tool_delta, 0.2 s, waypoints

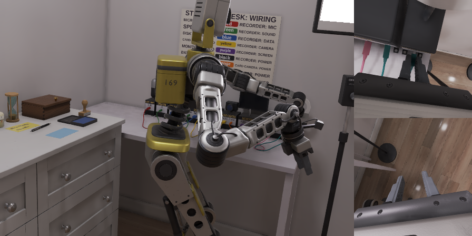R 457 465 1196, 45 89 10, 20 1 -98, 41. L 639 552 1891, 16 91 38, 92 0 -39, 10. Base. Camera 1346, 2 26 96, 100 -8 0

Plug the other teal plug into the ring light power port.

R501500500 L508500503500501500490 B500500500
